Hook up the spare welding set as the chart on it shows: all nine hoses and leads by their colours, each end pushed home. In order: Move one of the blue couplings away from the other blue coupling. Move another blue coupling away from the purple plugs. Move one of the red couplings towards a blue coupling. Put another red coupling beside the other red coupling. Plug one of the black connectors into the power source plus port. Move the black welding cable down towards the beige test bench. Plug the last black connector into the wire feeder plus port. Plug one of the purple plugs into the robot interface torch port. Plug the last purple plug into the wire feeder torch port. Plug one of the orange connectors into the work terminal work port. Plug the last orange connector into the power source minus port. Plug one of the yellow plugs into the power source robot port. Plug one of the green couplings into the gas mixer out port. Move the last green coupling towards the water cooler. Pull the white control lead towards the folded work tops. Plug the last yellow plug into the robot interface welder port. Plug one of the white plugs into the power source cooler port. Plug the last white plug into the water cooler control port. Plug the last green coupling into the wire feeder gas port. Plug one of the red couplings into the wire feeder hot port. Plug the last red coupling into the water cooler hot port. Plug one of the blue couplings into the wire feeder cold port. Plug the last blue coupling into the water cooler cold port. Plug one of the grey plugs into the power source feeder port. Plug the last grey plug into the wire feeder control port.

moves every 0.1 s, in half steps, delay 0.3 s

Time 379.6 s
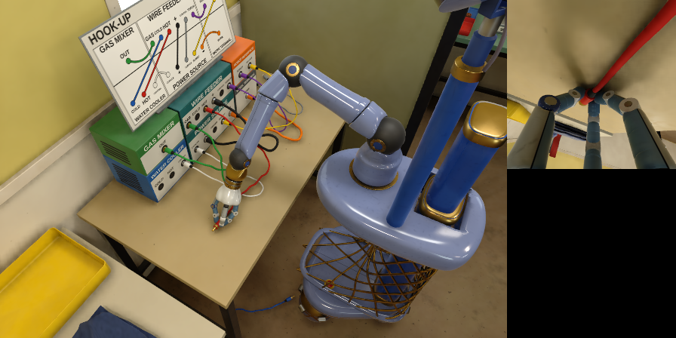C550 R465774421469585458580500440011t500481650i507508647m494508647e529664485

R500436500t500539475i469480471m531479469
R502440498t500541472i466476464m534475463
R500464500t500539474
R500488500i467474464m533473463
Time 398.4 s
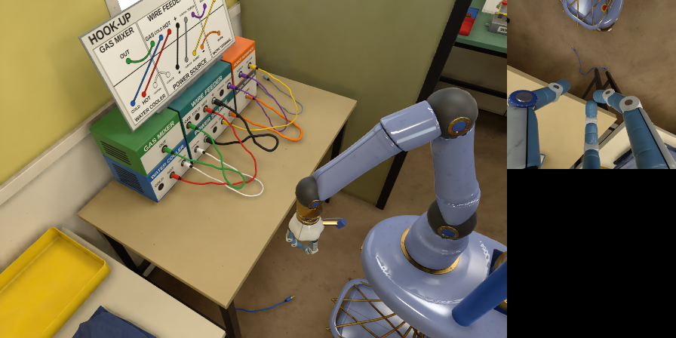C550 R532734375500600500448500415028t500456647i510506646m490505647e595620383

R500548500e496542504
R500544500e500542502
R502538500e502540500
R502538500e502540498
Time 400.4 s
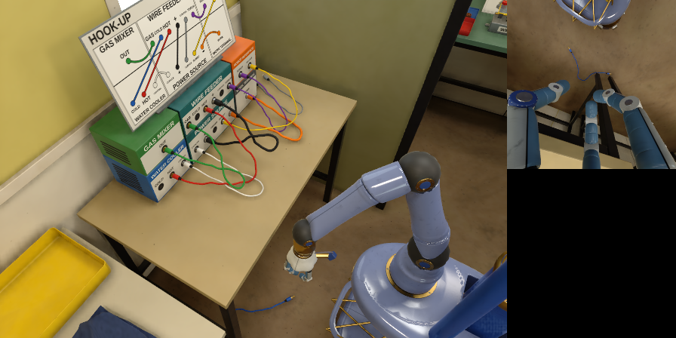C550 R532781375500600500448500415028t500456647i510506646m490505647e594665384

R500538500e502540500
R500540500e500540500
R500540500e500540500
R500542500e500540500
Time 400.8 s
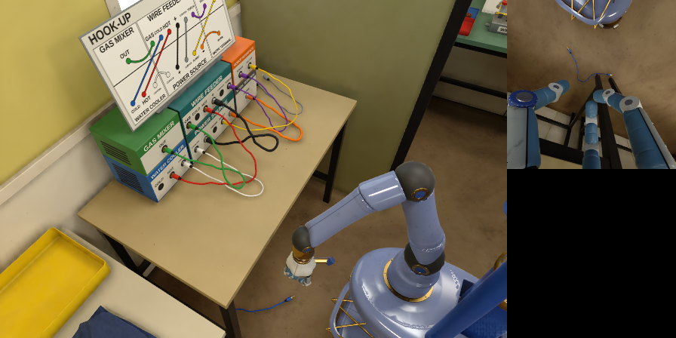C550 R532788375500600500448500415028t500456647i510506646m490505647e594674384

R502542500e500542500
R500542500e500542500
R500540502e500542500
R500540500e502540500
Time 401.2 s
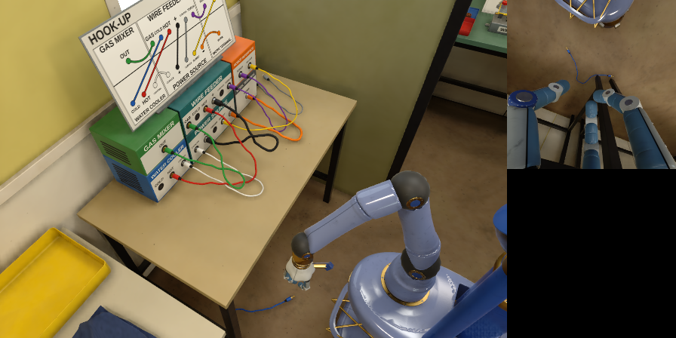C550 R532799375500600500448500415028t500456647i510506646m490505647e594683384

R500540500e500540500
R500538500e500540500
R500538500e502540500
R500540500e500542500
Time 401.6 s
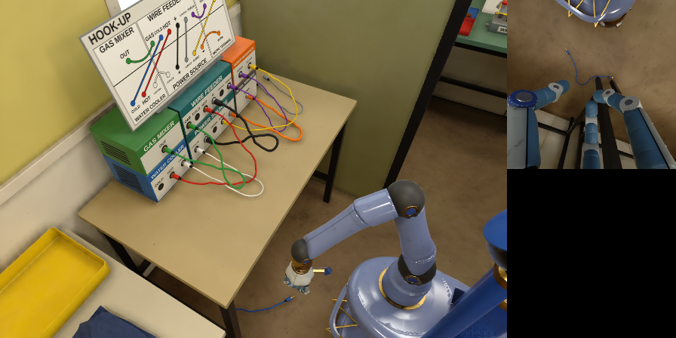C550 R532806375500600500448500415028t500456647i510506646m490505647e594692384

R500544500e500542500
R500542500e500542500
R500538500e502540498
R500534500e504538498
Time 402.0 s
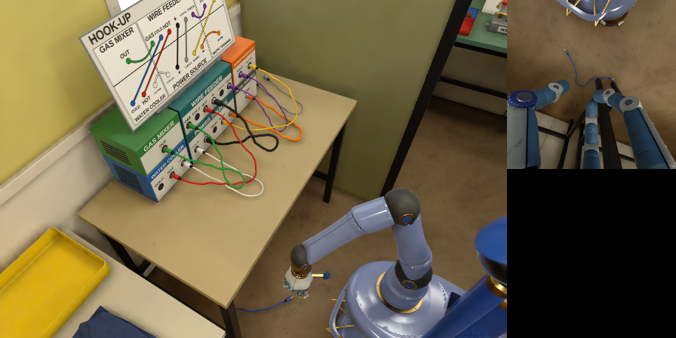C550 R532816375500600500448500415028t500456647i510506646m490505647e594701384

R500530500e506538499
R502524500e506530499
R500516500e502520498
R500510500e500510500
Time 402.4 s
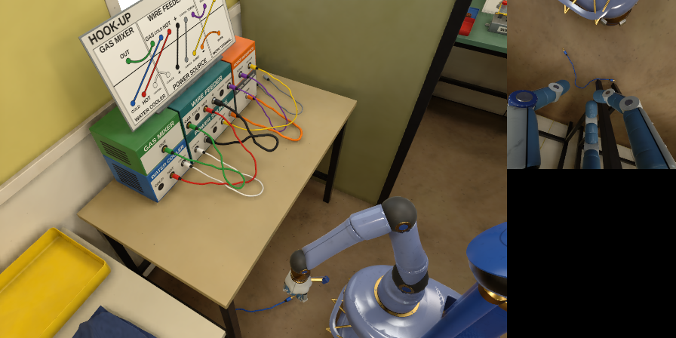C550 R532825375500600500448500415028t500456647i510506646m490505647e594710384

hold
hold
hold
R500504500
